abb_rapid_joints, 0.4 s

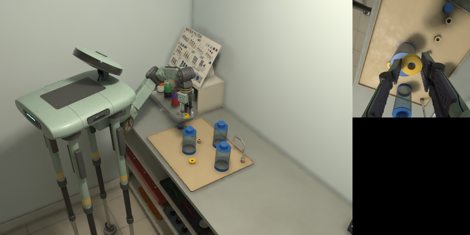R joints -15 112 55 109 -124 -112 -28, 478 -266 238, 0 -1 -100, 98 18 0, 36. Torso joints 608. Base. Camera -617 -1264 1243, 59 57 -57, 70 -72 0
MoveAbsJ [-14.8,111.9,55.4,108.7,-124.1,-111.9,-27.9], vmax, fine, tool0;
g_MoveTo 35.5;
Set_torso [607.8];
Set_base [0.0,0.0,0.0];

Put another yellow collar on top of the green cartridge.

MoveAbsJ [-33.7,111.6,54.0,112.2,-126.0,-111.4,-12.9], vmax, fine, tool0;
g_MoveTo 30.0;
Set_base [-0.1,-0.2,0.0];
